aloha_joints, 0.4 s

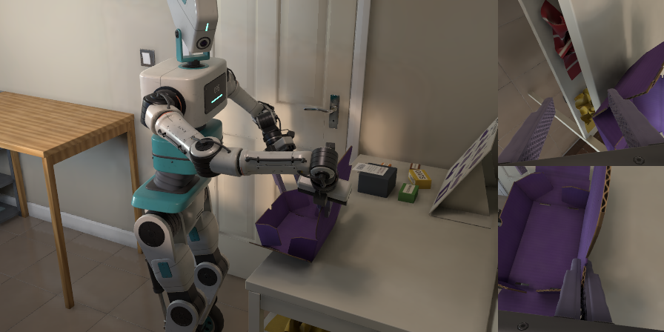R joints 78 43 -62 45 107 -99 -78, 572 -309 1002, -5 60 -80, 99 -9 -13, 3. L joints 33 40 -61 133 28 -71 140, 404 31 898, 48 -46 -74, 72 -28 64, 75. Torso joints 395. Base. Camera 758 -1633 1694, -27 88 -39, 96 29 0
[0.574, 0.703, -1.062, 2.325, 0.494, -1.231, 2.436, 0.59, 1.359, 0.743, -1.084, 0.779, 1.867, -1.733, -1.361, 0.02, 0.395, 0.000, 0.000, 0.000]

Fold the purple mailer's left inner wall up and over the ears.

[0.615, 0.330, -1.137, 2.266, 0.263, -1.618, 2.685, 0.85, 1.365, 0.729, -1.091, 0.764, 1.861, -1.746, -1.369, 0.00, 0.395, 0.000, 0.000, 0.000]
